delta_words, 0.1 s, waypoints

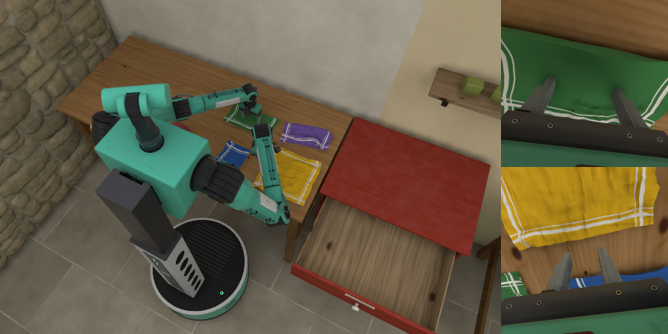R 1 1505 972, 0 100 -1, -46 0 -89, 38. L -54 1572 1265, 0 100 0, 90 0 -44, 84. Base. Camera 2385, -3 85 52, 100 4 0

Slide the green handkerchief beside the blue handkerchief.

R right 0 tipaway 0 L down 3 tipright 1 B500500500
